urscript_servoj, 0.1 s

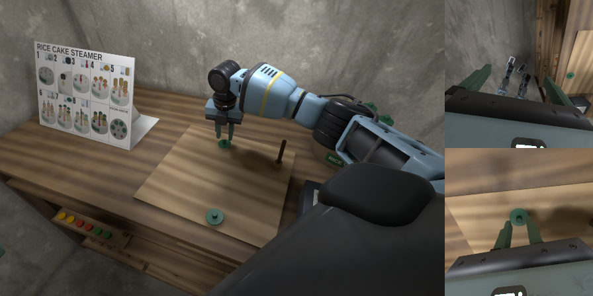R joints 88 41 -59 69 67 -94 71, 601 -371 56, 0 0 -100, -77 -64 0, 30. L joints 141 44 -93 123 114 -92 96, 376 163 291, 0 0 -100, 28 -96 0, 110. Torso joints 425. Base. Head -36 45. Camera 170 -48 536, 57 -42 -71, -59 -81 0
servoj([1.5382, 0.7234, -1.0253, 1.1961, 1.1653, -1.6430, 1.2435]) # right
rq_move(186) # right
servoj([2.4620, 0.7599, -1.6217, 2.1458, 1.9983, -1.6129, 1.6681]) # left
rq_move(0) # left
set_torso([0.425])
set_base([0.000, 0.000, 0.0000])
set_head([-0.6295, 0.7864])

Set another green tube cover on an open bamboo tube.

servoj([1.5290, 0.7204, -1.0254, 1.1895, 1.1645, -1.6340, 1.2358]) # right
set_base([0.000, 0.000, -0.0001])
set_head([-0.6285, 0.7862])
